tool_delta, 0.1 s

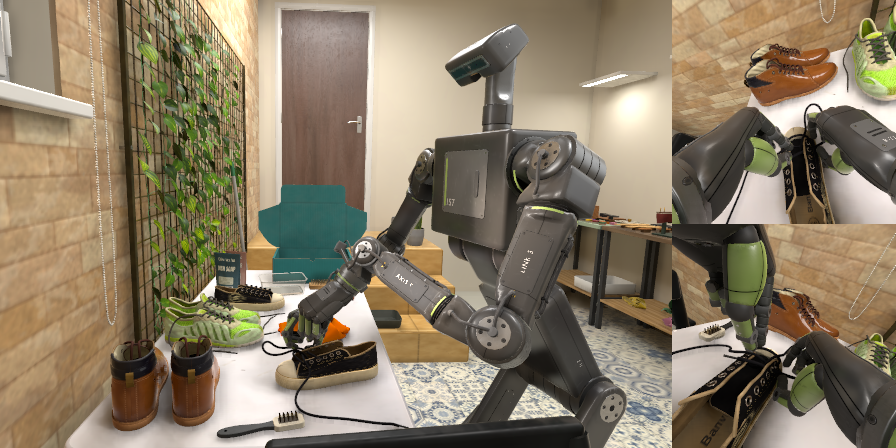R -75 423 902, -14 87 -48, -89 -32 -33, 5, tips 17 32 107, 18 62 108, 7 43 74, -10 40 66, -21 39 59. L -45 366 861, -10 97 22, 90 -1 44, 0, tips 12 -38 123, 20 -51 126, 6 -44 73, -10 -41 65, -21 -39 58. Base. Camera 467, 0 13 99, 100 -2 0

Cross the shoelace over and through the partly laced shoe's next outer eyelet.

R500500500500500500499t501500500i500500500m500500500r500500500l499500500 L500500500500500500504t501506500i499489501m500500502r500500501l500500500 B500500500
